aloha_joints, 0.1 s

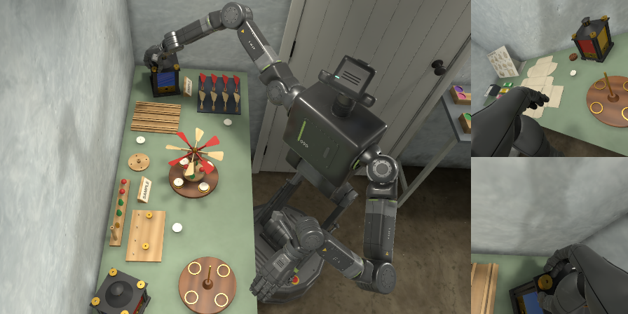R joints 21 114 -75 77 91 -23 62, 160 -825 177, 0 0 -100, 24 -97 0, 33, tips 14 23 124, 24 72 125, 6 70 125, -10 41 62, -22 40 55. L joints 56 40 -37 116 44 -102 45, 483 203 287, 0 0 -100, -100 0 0, 96, tips 15 12 123, 21 -106 124, 4 -106 125, -13 -107 122, -28 -104 102. Torso joints 362. Base. Camera 939 374 1521, -45 -37 -81, -74 67 10
[0.973, 0.691, -0.647, 2.018, 0.762, -1.788, 0.792, 1.00, 0.015, 0.012, 0.123, 0.021, -0.106, 0.124, 0.004, -0.106, 0.125, -0.013, -0.107, 0.122, -0.028, -0.104, 0.102, 0.361, 1.992, -1.315, 1.339, 1.585, -0.394, 1.087, 0.35, 0.014, 0.023, 0.124, 0.024, 0.072, 0.125, 0.006, 0.070, 0.125, -0.010, 0.041, 0.062, -0.022, 0.040, 0.055, 0.362, 0.000, 0.000, 0.000]

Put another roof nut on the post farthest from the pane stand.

[0.972, 0.691, -0.646, 2.018, 0.762, -1.788, 0.792, 1.00, 0.015, 0.012, 0.123, 0.021, -0.106, 0.124, 0.004, -0.106, 0.125, -0.013, -0.107, 0.122, -0.028, -0.104, 0.102, 0.371, 2.009, -1.308, 1.346, 1.603, -0.410, 1.063, 0.34, 0.015, 0.023, 0.125, 0.023, 0.071, 0.125, 0.006, 0.070, 0.125, -0.010, 0.041, 0.063, -0.021, 0.039, 0.058, 0.362, 0.000, 0.000, 0.000]
